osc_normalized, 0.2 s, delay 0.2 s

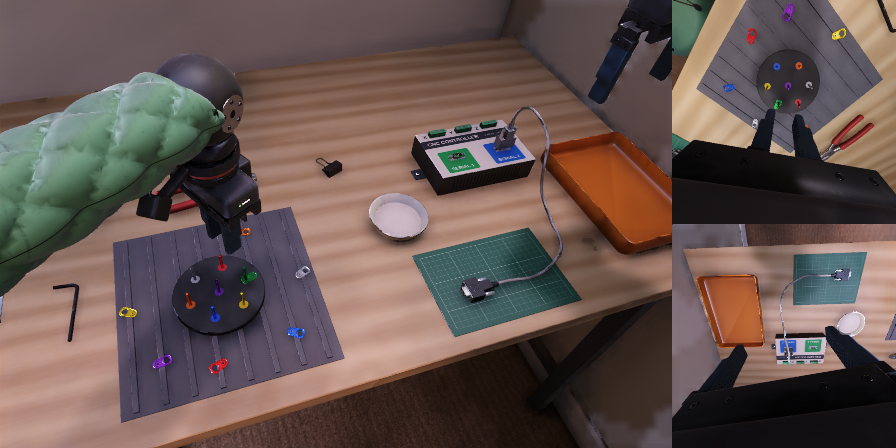R 675 -453 287, 0 0 -100, 0 100 0, 110. L 803 69 125, 0 0 -100, 95 30 0, 25. Camera 399 159 622, 54 -35 -76, -49 -87 5

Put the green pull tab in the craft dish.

[0.000, 0.001, 0.000, 0.000, 0.000, 0.000, -1.00, -0.006, -0.014, -0.065, -0.011, -0.005, -0.152, 0.54]
